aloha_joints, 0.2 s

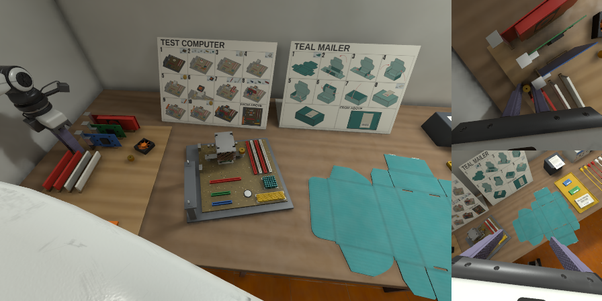R joints 120 56 -69 125 -72 107 -85, 369 -219 389, 42 3 -91, -34 -92 -19, 128. L joints 78 89 -99 68 98 -70 -26, 329 678 25, 1 0 -100, -6 -100 0, 25. Torso joints 384. Base. Camera 140 31 529, 59 26 -77, 40 -92 0
[1.366, 1.557, -1.733, 1.189, 1.713, -1.223, -0.455, 0.20, 2.090, 0.985, -1.201, 2.190, -1.259, 1.870, -1.477, 1.00, 0.384, 0.000, 0.000, 0.000]

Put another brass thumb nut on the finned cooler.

[1.366, 1.558, -1.733, 1.189, 1.713, -1.224, -0.456, 0.15, 2.091, 0.985, -1.201, 2.190, -1.259, 1.870, -1.477, 1.00, 0.384, 0.000, 0.000, 0.000]
